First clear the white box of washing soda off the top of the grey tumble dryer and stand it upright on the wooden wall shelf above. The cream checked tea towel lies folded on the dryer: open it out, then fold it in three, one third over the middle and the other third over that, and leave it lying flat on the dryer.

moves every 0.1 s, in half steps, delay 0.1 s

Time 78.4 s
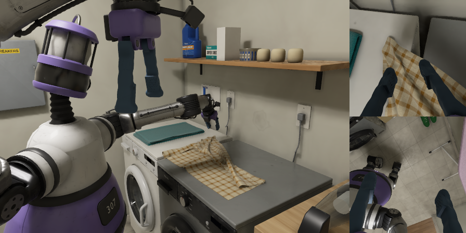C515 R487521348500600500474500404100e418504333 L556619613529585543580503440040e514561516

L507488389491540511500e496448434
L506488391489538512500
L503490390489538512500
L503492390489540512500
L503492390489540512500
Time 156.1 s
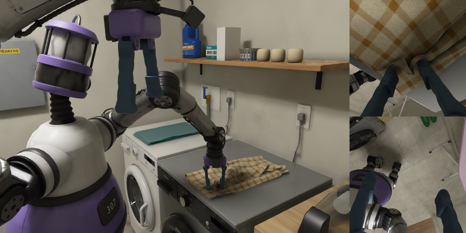C515 R487521348500600500474500404100e418504333 L538640484500599484600500500036e491533454

L501442525500500500490
L502448547500500500494
L503468564
L504488545
hold
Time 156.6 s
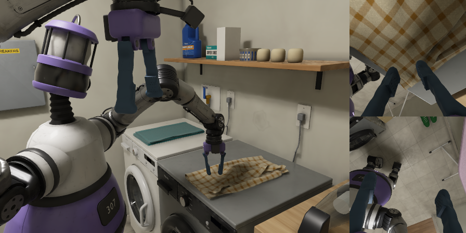C515 R487521348500600500474500404100e418504333 L539630495500599484600500500030e491528459

hold
hold
hold
hold
hold
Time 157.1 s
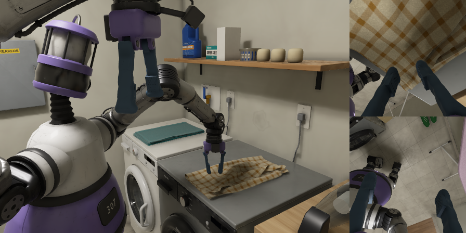C515 R487521348500600500474500404100e418504333 L538630495500599484600500500030e491528459

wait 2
L526494530500488500518
L551488557500474500535
L558490566500470500500
L558490566502470499540e536518547
L558486564502470499529e533518551
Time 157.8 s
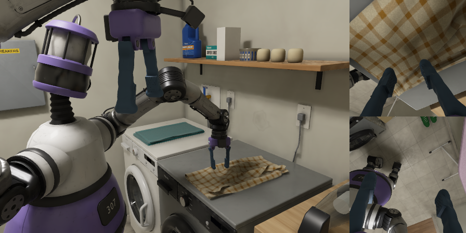C515 R487521348500600500474500404100e418504333 L547628505502599484599501515054e497531466

L556486564502470499527
L556490566502470499500
L555490560502472499500
L532494536500482500500
L510498512
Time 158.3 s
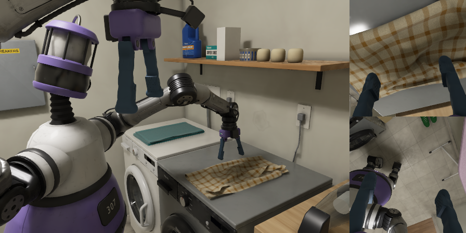C515 R487521348500600500474500404100e418504333 L563625523505599487591501543100e506539480

hold
hold
hold
hold
L499500498
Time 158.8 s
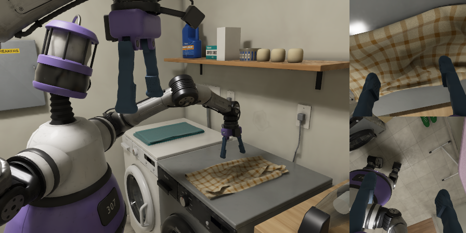C515 R487521348500600500474500404100e418504333 L564624525506599487589501545100e507539481

L499500496
hold
hold
hold
L501534497
L503568495
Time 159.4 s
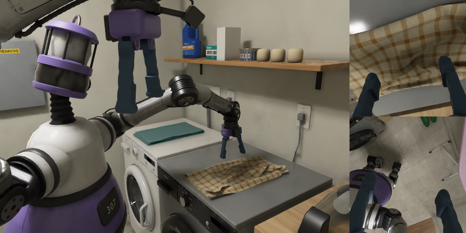C515 R487521348500600500474500404100e418504333 L564625524506599487589500545100e508541481

L505574494
L505562494
L504546492
L507532487e508532485
L512516477
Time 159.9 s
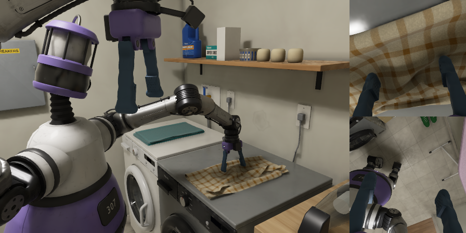C515 R487521348500600500474500404100e418504333 L566642522506599487589501545100e512551480

L518506465
L522500462
L521500460
L519500461
L519500461
